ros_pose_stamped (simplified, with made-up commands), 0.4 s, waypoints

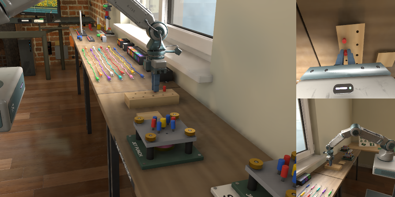R 652 183 54, 0 0 -100, 4 -100 0, 11. Base. Camera 327 -883 428, 25 90 -35, 96 -26 2
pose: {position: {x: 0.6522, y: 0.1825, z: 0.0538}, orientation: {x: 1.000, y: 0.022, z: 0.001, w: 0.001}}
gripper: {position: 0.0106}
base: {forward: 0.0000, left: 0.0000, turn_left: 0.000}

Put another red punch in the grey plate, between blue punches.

pose: {position: {x: 0.6524, y: 0.1828, z: 0.0612}, orientation: {x: 1.000, y: 0.022, z: 0.001, w: 0.001}}
gripper: {position: 0.0000}
